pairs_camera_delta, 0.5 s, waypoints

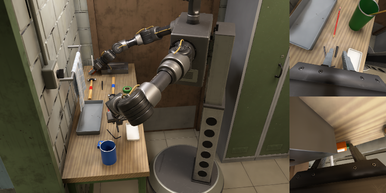R -394 -195 1985, -69 45 57, -30 54 -79, 69. L -146 132 1405, -14 37 92, 97 -14 20, 28. Base. Camera 971, -1 -83 -56

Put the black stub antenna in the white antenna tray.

R: position x=+0 y=+0 z=+0 rotation rx=+0.1 ry=+0.0 rz=+0.0 grip=+18 | L: position x=+0 y=+0 z=+0 grip=+1 | base forward=+0 left=+0 turn_left=+0.0
